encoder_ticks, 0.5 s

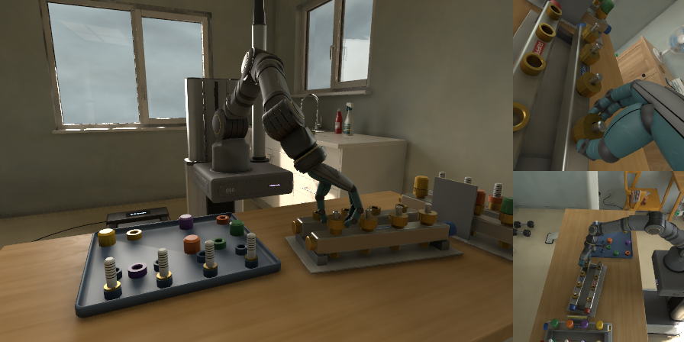R joints -9 45 -22 79 62 53 -93, 600 34 91, 0 0 -100, 64 77 0, 29, tips 13 18 104, 20 59 105, 6 61 105. Torso joints 573. Base. Camera 1050 -329 307, -90 39 -21, 39 92 0
1951,2561,1793,2943,2757,2651,994,29,13,18,104,20,59,105,6,61,105,573,0,0,2048

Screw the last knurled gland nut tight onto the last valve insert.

1796,2486,1699,3106,2792,2386,1291,14,14,34,101,19,52,104,5,52,103,573,0,0,2048
